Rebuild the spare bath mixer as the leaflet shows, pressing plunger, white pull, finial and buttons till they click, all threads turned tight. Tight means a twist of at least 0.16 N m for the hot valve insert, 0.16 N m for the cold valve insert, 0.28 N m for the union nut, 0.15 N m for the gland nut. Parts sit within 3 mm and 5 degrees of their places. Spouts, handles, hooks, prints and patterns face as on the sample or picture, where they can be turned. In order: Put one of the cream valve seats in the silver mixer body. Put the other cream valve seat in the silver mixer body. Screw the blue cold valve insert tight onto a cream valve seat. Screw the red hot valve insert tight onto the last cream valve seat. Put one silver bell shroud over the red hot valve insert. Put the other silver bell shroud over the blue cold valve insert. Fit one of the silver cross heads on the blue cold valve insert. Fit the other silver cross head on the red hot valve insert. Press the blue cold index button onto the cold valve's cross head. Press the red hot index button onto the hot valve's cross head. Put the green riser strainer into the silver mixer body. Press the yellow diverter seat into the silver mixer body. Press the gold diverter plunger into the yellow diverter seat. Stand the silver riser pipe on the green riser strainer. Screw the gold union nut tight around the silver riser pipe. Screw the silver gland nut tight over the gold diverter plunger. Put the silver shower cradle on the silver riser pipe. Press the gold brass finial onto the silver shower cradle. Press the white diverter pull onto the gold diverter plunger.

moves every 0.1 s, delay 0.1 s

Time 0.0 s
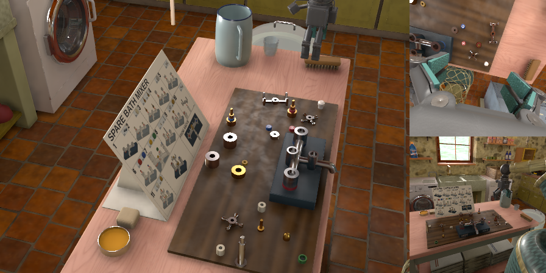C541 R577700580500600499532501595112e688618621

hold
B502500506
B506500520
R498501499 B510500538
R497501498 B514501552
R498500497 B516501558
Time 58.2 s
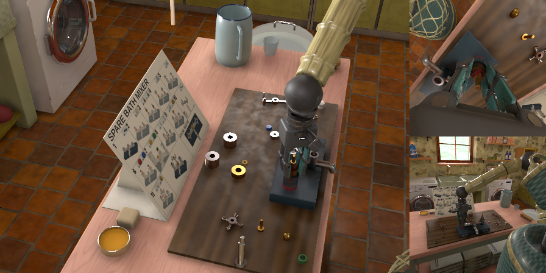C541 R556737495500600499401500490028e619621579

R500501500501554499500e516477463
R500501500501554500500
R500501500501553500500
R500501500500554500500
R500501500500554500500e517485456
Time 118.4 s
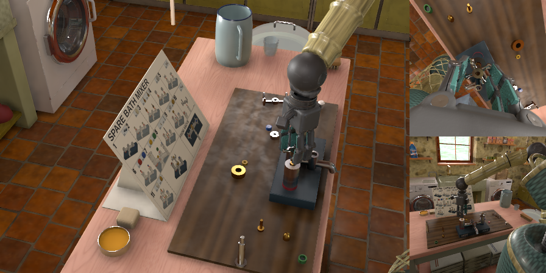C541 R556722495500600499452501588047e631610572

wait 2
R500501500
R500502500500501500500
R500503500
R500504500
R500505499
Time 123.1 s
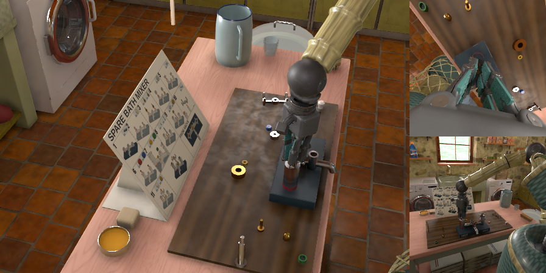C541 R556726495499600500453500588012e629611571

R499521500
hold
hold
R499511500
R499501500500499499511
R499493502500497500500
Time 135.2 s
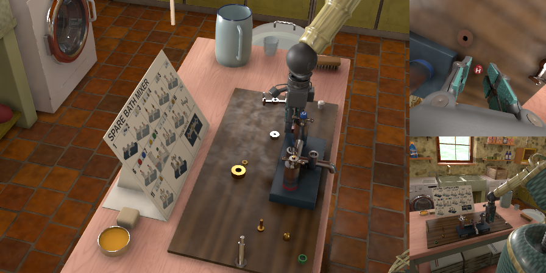C541 R567757562500600499512501599036e644621612

R500503500e497502501
Re499501500
hold
R500500499500500500464
hold
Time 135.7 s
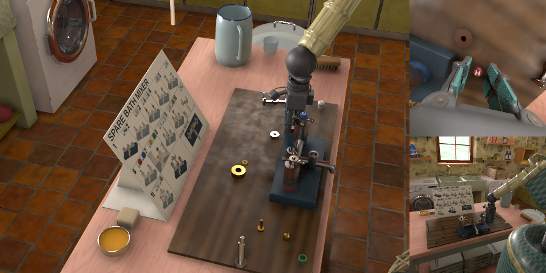C541 R567758562500600499512501599036e643622613

R500500500
hold
hold
hold
hold
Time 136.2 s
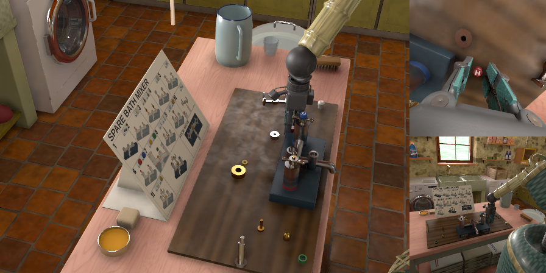C541 R567758562500600499512501599024e643622613

hold
hold
hold
R500490499
R500479499
R500467500500501500500e519492505
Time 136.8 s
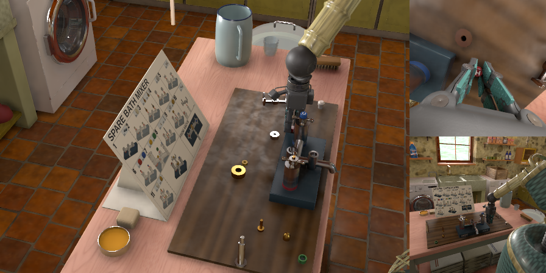C541 R567757562500600499512501599014e643621613

R500459500e523491505
R500454498500502500500e525489502
R500451494500504500500e523487498
R498451488501504500500e518486492
R497454480501504500500e511485486
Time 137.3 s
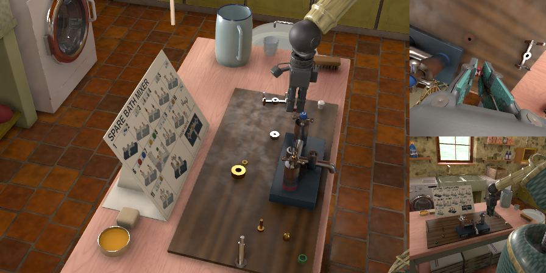C541 R566735561500600499515501599014e656616614

R495462470500504499500
R493468462500504499500
R493478456500504500500
R492484452500504500500e487489468
R492491451499504500500e482493468
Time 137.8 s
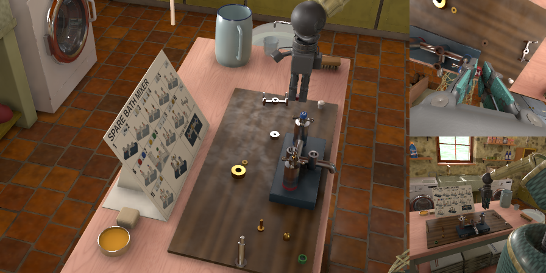C541 R564716544500600500523500597014e657607601

R491496450499504500500e481493466
R491501449499503500500e480494464
R492504449500503500500e480496463
R492508451500504500500e479498463
R492510452499504501500e480499463
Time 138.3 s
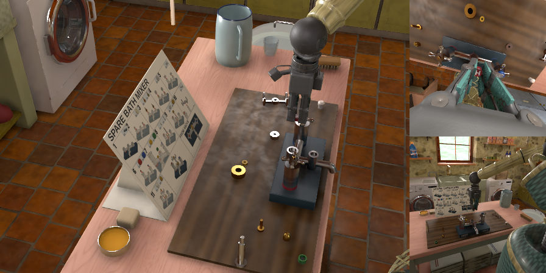C541 R559714517501600500529500596014e647603581

R493512457499504501500e481501467
R494513463499503501500e483503471
R496513475499502500500
R497511485
R498505493
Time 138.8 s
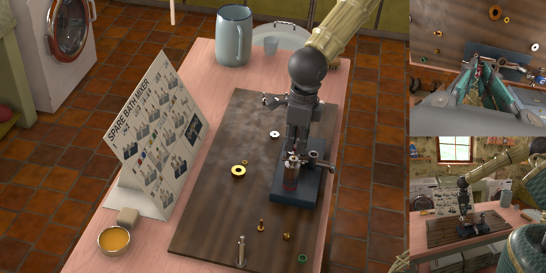C541 R556720496500600500535500594014e637604564

R500502498
R501500500500501500500
hold
R500500500500500500500
hold
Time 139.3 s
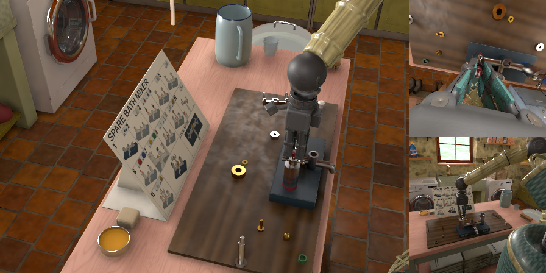C541 R556722495500600499536501593014e636604562

R500501500
R500502500
R500503500
R500505500
R500506500
R500506500
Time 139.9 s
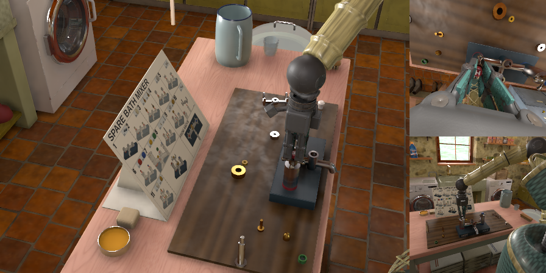C541 R556723495500600499536501593014e635605562

R500505500
R500505500
hold
hold
R500508500
R501510500
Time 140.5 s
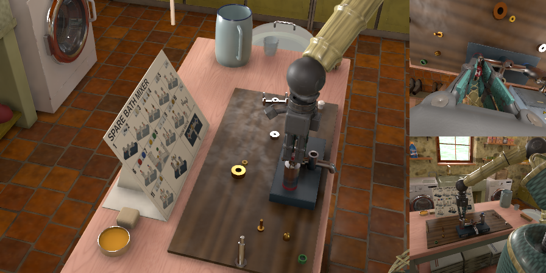C541 R556724495500600499536501593014e635605561

hold
hold
R500507500
R500504500
R500502500
R500501500500500500515
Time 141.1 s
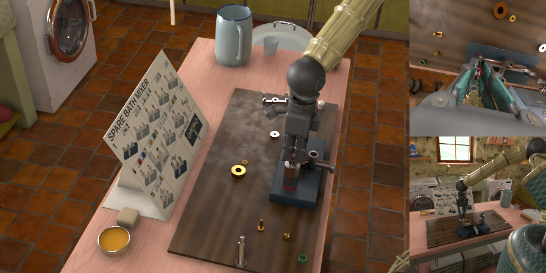C541 R556725495500600499536501593014e635605561

hold
hold
hold
hold
hold
R500490499
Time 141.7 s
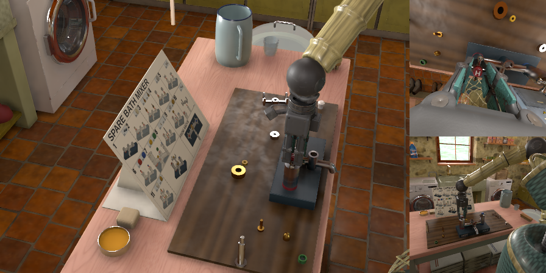C541 R556725495500600499536501593029e635605561

R500480496e506497503
R501481482500499500500e502498494
R501490465500498500500e496500479
R501502453e490502467
R501510447500498500500e485506462
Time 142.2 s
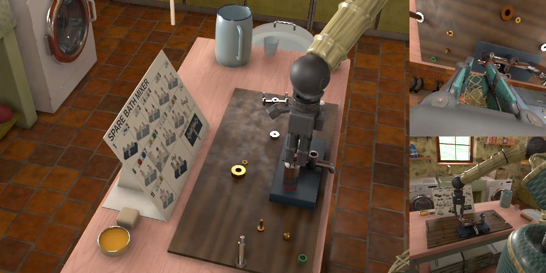C541 R556718485500600499534501594029e636604558

R502517449500497500500e483509461
R501521450500498500507e483511461
R501525450500498500500e482513461
R501528452499498500500
R502533456499498500500
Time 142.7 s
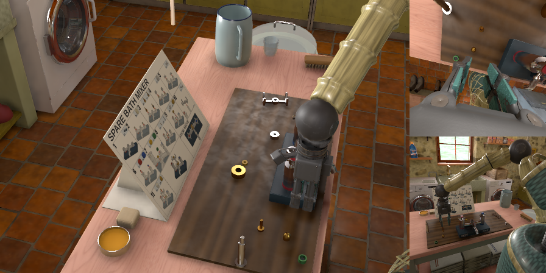C541 R557729457500600500530499595036e627609536

R502536462499498501500
R501537470499498501500
R500535479500498500500e484519479
R500529489
R500521496499499501500
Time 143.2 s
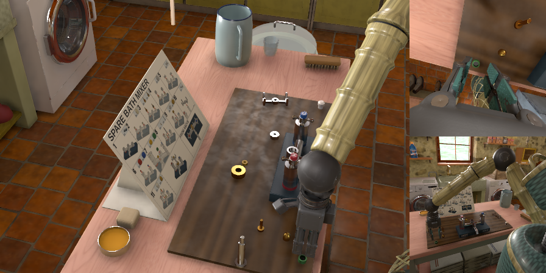C541 R557747441501600500527499596036e618619518

R500510499
hold
hold
R500505500
R501511500
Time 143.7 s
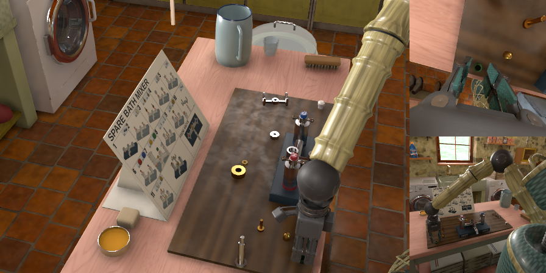C541 R557752440500600499526501596036e617621516

R501512500
R500509500
R500505500
R500503500
hold
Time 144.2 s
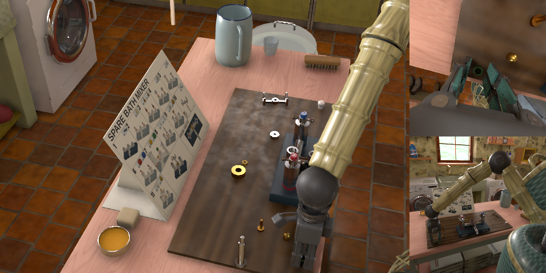C541 R557756440500600499526501596036e615623514

hold
R500500500500500500477
hold
hold
hold
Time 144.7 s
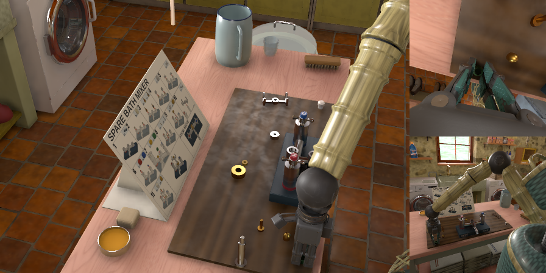C541 R557757440500600499526501596016e615623514

R500500500500500500494
hold
hold
R500489501
R500477502500499500500
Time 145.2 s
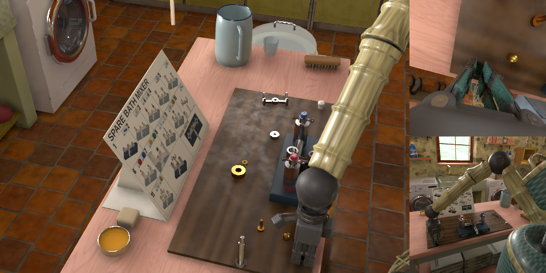C541 R557757440500600499526501596016e615623514

R501465507e509486518
R501459512500499499500
R500454520500498499500
R501453527
R502456534500498500500e518481537
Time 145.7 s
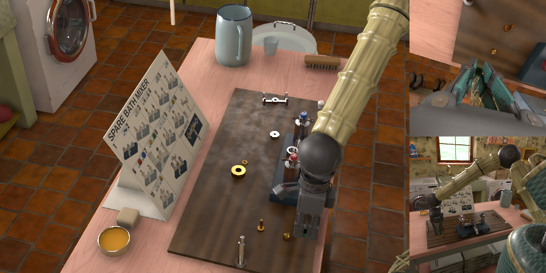C541 R557736447500600499524501597016e621615524

R501461539e518483541
R501468544501498500500e517486541
R501471547e517488542
R502476550501498499500
R502482553
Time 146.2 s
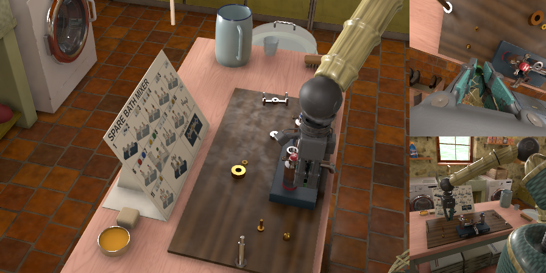C541 R558717470499600499521501598016e631606546

R501489554500498500500
R501494555e514498543
R502503555501498500500e511502542
R501511554501498499500e509505538
R501522549e504507532
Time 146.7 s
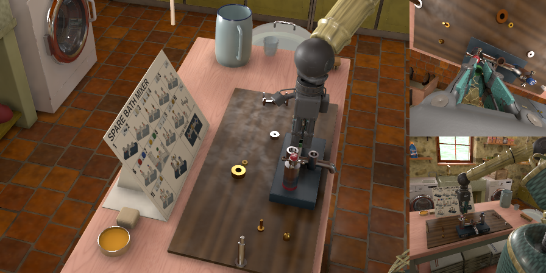C541 R559714499500600499517501598016e639604570

R501531542501499500500e499509526
R501537530501498500500
R500537518
R500530508
R501521503
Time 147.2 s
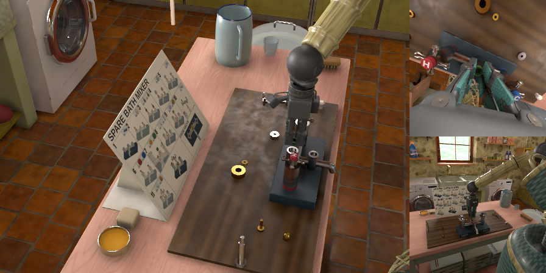C541 R559731516501600500515500599016e637609582

R501510501500499501500
hold
hold
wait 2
R500501499
R499502499
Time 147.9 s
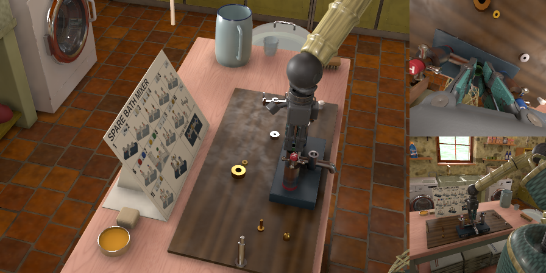C541 R559735517500600500514500599016e635610581

R499504499
R500505500
R501505500
R501505500e496503502
R500508500
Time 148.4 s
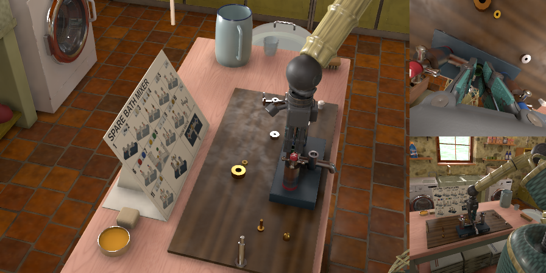C541 R559737517499600499514501599016e635610581

R499500500500500500500
R499498500500500500500
hold
hold
hold
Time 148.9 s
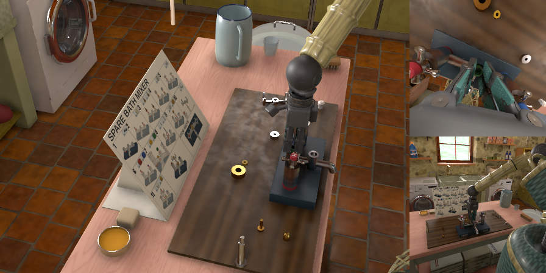C541 R559737517499600499514501599016e634611581

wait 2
R501500500500500499500
R501501499
R501501499
R502500499
hold
R501500501
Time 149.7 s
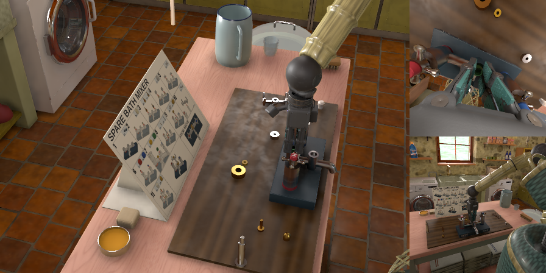C541 R559737517500600500514500599016e634611581

R499500502
R498500502
R498500500
R497500500
R497500499
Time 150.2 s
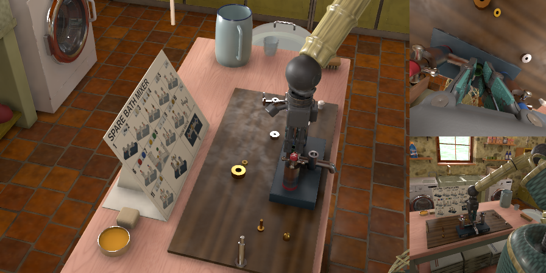C541 R559737517501600499514501599016e634611582

R498500498
R500500497
R501500497
R503500498
R503501500
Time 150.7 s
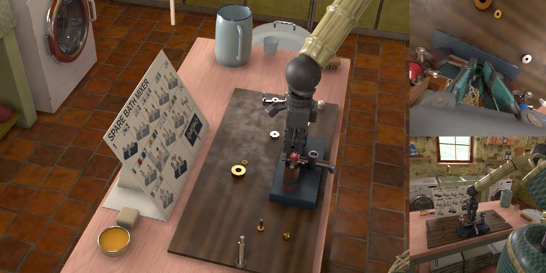C541 R559737516500600500514500599016e634611581

R502501501
R500501501
R499503500
R499506500
R500500500
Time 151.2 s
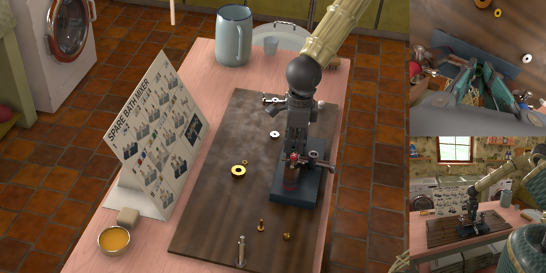C541 R559738517500600499514501599016e634611581

hold
hold
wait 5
R500501500
R500503500
R500505500
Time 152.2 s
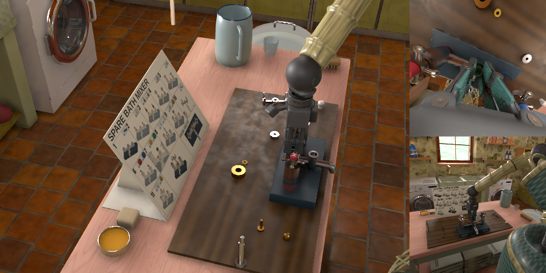C541 R559738517500600499514501599016e634611581

hold
R499500500500500500500
hold
hold
hold
hold
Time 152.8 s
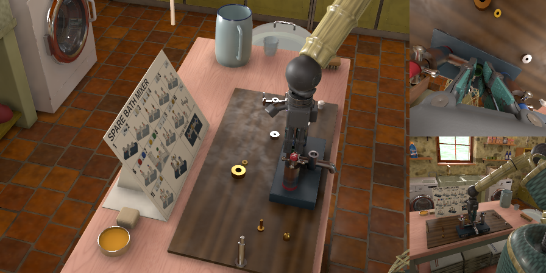C541 R559738517500600499514501599016e634611581

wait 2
R500500499
hold
R499500499
R499500498
R500500497
R501500497
R503500498500500500500
R503500500
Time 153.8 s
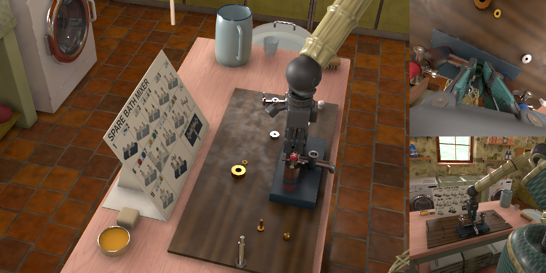C541 R559738517500600500514500599016e634610580

R502500501
R500500502
R499500503
R497500502
R496500500
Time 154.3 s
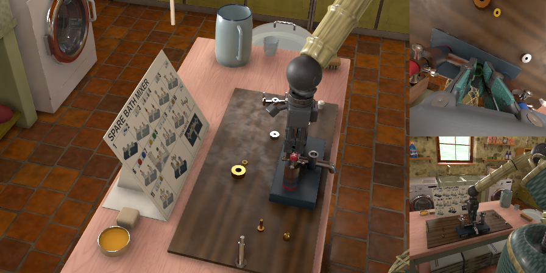C541 R559737517500600499514501599016e634610581

R496500499
R497500497
R498501496
R501501497
R503501498
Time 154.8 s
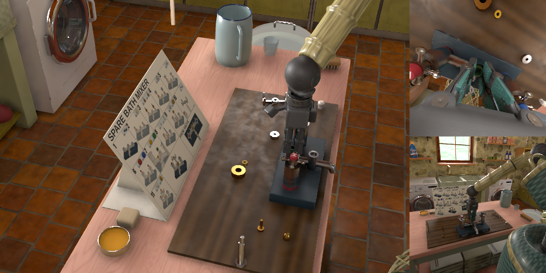C541 R559737516500600500514500599016e634610580

R505501499
R505501501
R504501502
R501500503
R499500504
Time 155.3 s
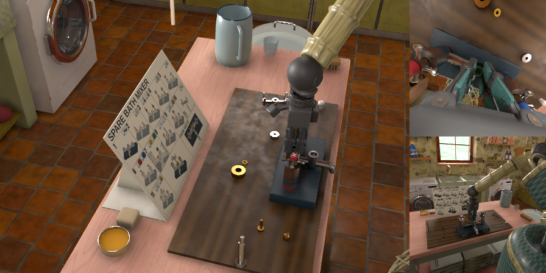C541 R560737517500600500514500599016e635610580

R497500503
R495501501
R494501499
R496500497
R498501496
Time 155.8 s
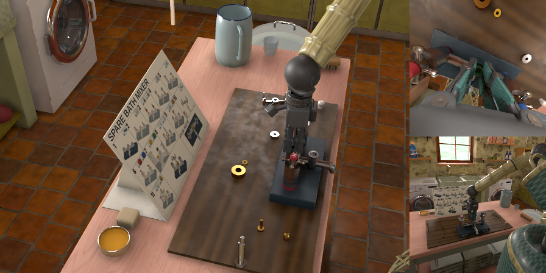C541 R559737517501600499514501599016e634611580

R501501497
R503501500
R503502502e500502506
R502504502e499502505
R501505502
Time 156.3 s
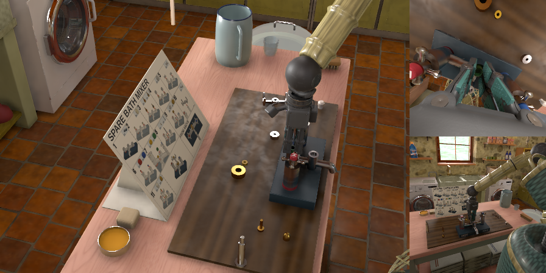C541 R559737516500600499514501599016e634610580

hold
hold
R501501501
R501498501
R500497500
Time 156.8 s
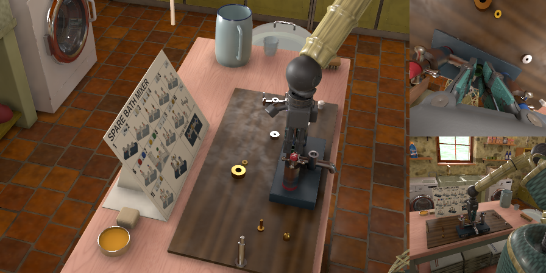C541 R559738517500600499514501599016e634610581

R500497499
hold
hold
hold
R500501500
R500502500
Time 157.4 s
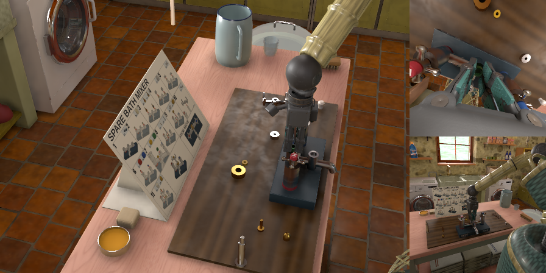C541 R559737517500600500514500599016e635610581

R500504499
R500505499
R500500500
hold
hold
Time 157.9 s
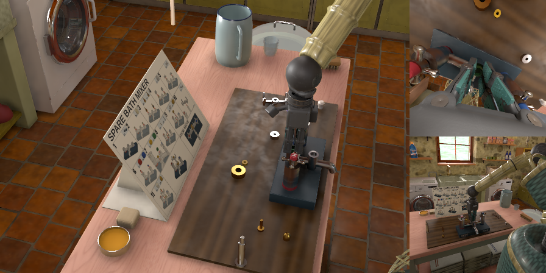C541 R559738517500600500514500599016e634610580

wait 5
R501499499
R501500499
hold
R500502500
R500504500
R500505500
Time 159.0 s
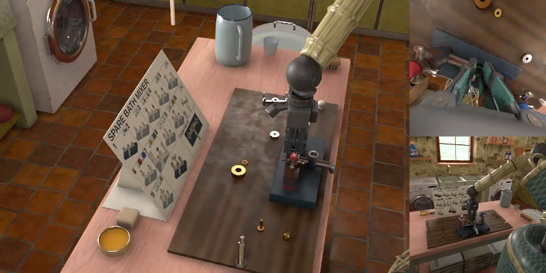C541 R559738517500600499514501599016e634610580

R500500500
hold
hold
hold
hold
hold
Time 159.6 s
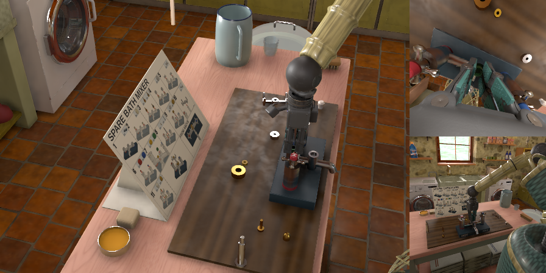C541 R559738517500600500514500599016e634610580

hold
R500501500
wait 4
R499500500
hold
hold
